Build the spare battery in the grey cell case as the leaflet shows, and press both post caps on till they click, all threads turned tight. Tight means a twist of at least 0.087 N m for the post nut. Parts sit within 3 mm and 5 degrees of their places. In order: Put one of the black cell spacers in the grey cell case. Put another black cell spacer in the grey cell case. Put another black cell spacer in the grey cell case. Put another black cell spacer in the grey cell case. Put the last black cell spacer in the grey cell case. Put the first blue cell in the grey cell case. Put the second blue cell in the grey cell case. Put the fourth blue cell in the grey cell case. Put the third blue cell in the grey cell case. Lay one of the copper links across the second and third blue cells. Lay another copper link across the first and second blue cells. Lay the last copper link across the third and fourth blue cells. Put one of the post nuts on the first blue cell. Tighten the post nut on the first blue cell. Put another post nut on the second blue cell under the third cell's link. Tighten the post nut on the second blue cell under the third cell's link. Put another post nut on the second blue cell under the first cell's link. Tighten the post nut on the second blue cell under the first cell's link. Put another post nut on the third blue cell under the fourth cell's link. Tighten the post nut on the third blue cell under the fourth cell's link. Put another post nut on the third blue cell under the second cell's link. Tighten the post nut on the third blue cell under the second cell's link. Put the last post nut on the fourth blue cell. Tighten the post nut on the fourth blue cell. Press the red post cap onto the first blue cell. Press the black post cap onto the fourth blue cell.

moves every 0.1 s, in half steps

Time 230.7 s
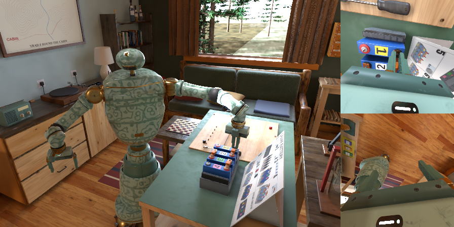C525 R357691493498600508404500473110e326661549 L583668506499600501581501442009e568619577

L498498502498612502500
L498498502500612500500
L498498502500612500500
L498498502500610500500
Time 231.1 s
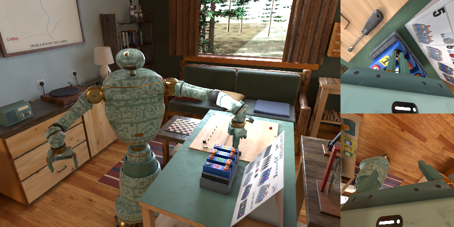C525 R357691493498600508404500473110e326661549 L583668506499600501513501401009e567622576

L498498502500612500500e496508499
L498498502500612500500
L498498502500612500500
L498498502500610500500
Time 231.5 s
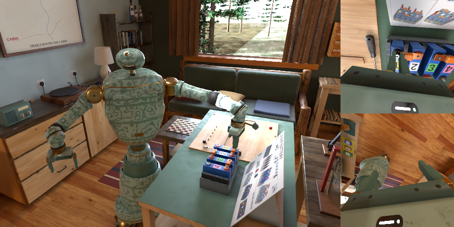C525 R357691493498600508404500473110e326661549 L583668506500600502437502422009e567624575

L498498502500610500500
L500498502500604500500
L499496504500568500500
L500496502500526500510
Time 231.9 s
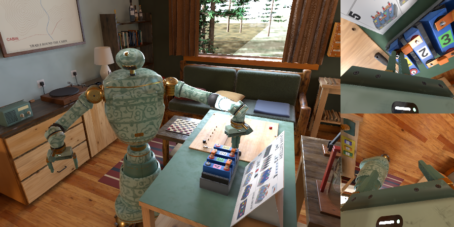C525 R357691493498600508404500473110e326661549 L583668506501600501402501480009e566627575

L500496502500504500503
L498498502
hold
hold
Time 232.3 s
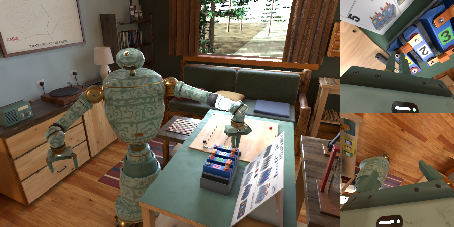C525 R357691493498600508404500473110e326661549 L583668506501600501402501482012e566627575

hold
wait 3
L500488500
L500478500500494500500
L500482502500456500500
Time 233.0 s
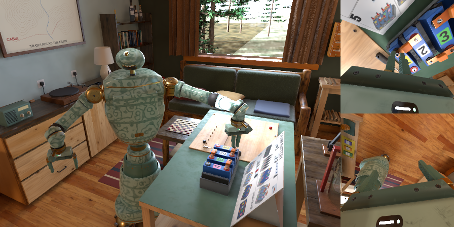C525 R357691493498600508404500473110e326661549 L583666506501600501402501480012e566626575

L500492502500416500504
L500498502500396500500
L500500500500390502500
L498500502500390502500
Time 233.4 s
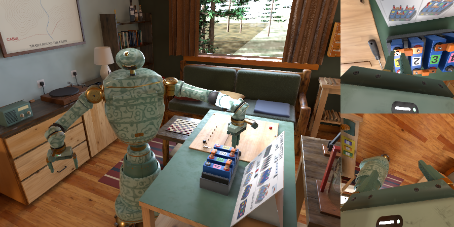C525 R357691493498600508404500473110e326661549 L583665506500600502437501422016e567623575

L498498502500390500500
L500498502502390500500
L500498500500390500500
L500500500500390500500
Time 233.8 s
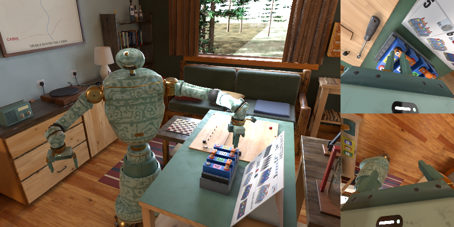C525 R357691493498600508404500473110e326661549 L583665506499600501511501401016e568620576

L500500500500390500500e503482504
L498500500500390502500
L498498500500390502500
L500498502502390502500
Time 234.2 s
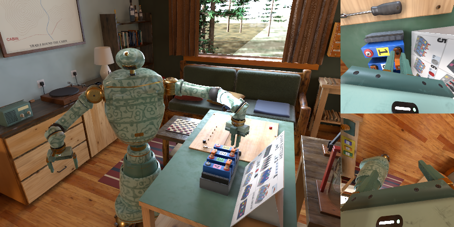C525 R357691493498600508404500473110e326661549 L583665506499600500579501439016e568617577

L500498502502392500500
L500500500502392500500
L500500500500390500500
L498500500500392500500
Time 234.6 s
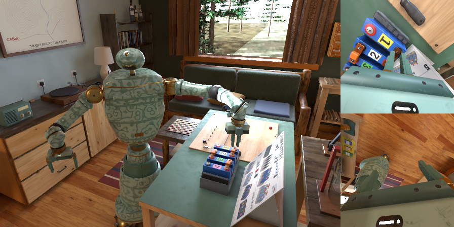C525 R357691493498600508404500473110e326661549 L583665506499600499599501514016e568615578

L498498502500392500500
L500498502500390502500
L500498500500390502500e500482500
L500500500502390500500
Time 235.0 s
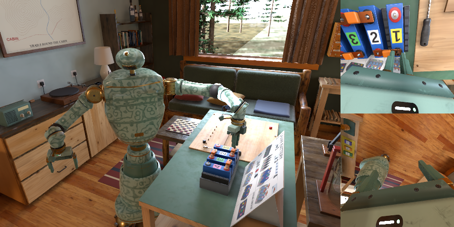C525 R357691493498600508404500473110e326661549 L583665506500600499559501580016e569612578

L500498500502390500500
L500500502500390500500
L500498502500392500500
L500500502500392500500
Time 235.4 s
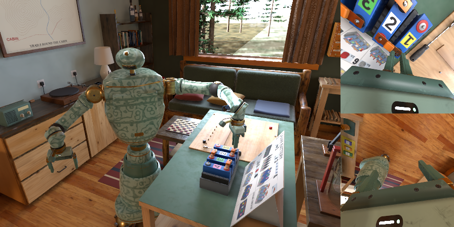C525 R357691493498600508404500473110e326661549 L583665506501600499484501599016e569610578

L500500500500396500500
L500510500500428500500
L500518502500464500500
L500516502500486500500
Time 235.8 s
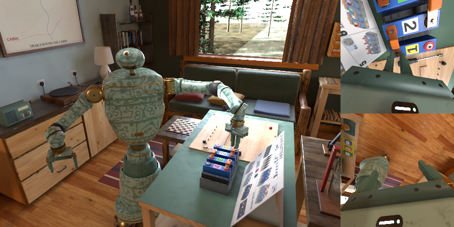C525 R357691493498600508404500473110e326661549 L583667506502600500436501577016e568609578

hold
hold
L498498502500502500484
hold
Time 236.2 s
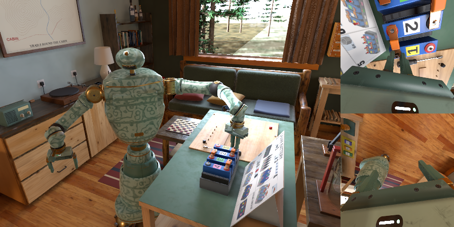C525 R357691493498600508404500473110e326661549 L583668506502600500435501576014e568609578

L500498500500500500500
hold
L500498502500508500500
L500498502500546500500
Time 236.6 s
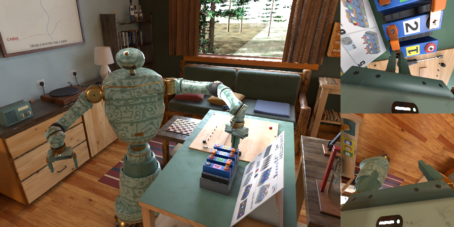C525 R357691493498600508404500473110e326661549 L583668506502600500436501577009e568609578

L500498502500586500500
L500498502498608500500e503506504
L500498500498612500500
L500498500498610500500
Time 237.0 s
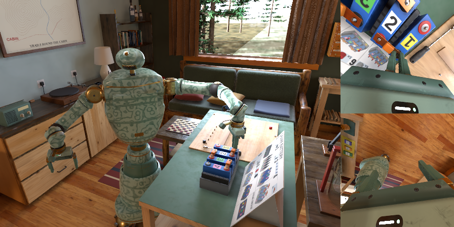C525 R357691493498600508404500473110e326661549 L583668506501600499502501600009e569611578

L500498500498612500500
L500498500498612500500
L500498500498612500500
L500498498498614500500
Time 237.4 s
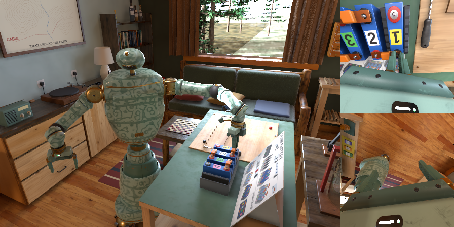C525 R357691493498600508404500473110e326661549 L583668506500600499574501567009e569614579

L500498498498612500500
L498498498498612500500
L498498500498612500500
L498498500498612500500e499508494
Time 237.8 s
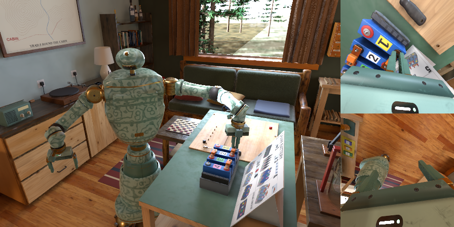C525 R357691493498600508404500473110e326661549 L583668506499600500600501493009e569617578

L498498500498614500500
L496498499498614500500
L496498499500612500500
L496498499500612500500
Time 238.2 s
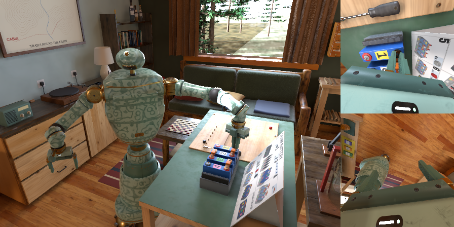C525 R357691493498600508404500473110e326661549 L583668506499600501562501422009e568619577

L496498501500610500500
L496498501498612500500
L496498501500614502500e498506498
L496498501500612500500
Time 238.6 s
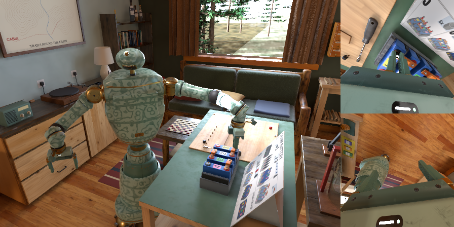C525 R357691493497600508404500473110e326661549 L583668506500600501486501401009e567621576

L498498502500614500500
L498498502500612500500
L498498502500612500500
L498498502500614500500
